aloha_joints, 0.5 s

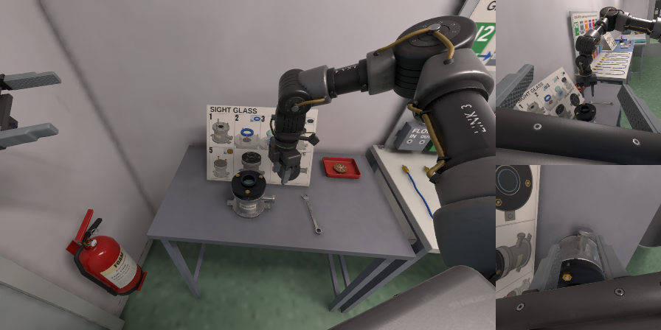R joints 112 33 -126 100 -64 14 63, 539 -289 152, 0 1 -100, -100 -3 0, 45. L joints 65 41 -23 92 -63 41 -131, 554 182 476, 0 -100 4, -94 -1 -34, 110. Torso joints 757. Base. Camera 128 -27 638, 69 -25 -68, -34 -94 0
[1.127, 0.723, -0.399, 1.613, -1.093, 0.720, -2.285, 1.00, 1.950, 0.582, -2.197, 1.748, -1.109, 0.243, 1.095, 0.41, 0.757, 0.000, 0.000, 0.000]

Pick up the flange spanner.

[1.127, 0.723, -0.400, 1.613, -1.093, 0.720, -2.286, 1.00, 1.882, 0.861, -2.206, 1.843, -1.134, 0.092, -0.176, 0.45, 0.757, 0.000, 0.000, -0.001]
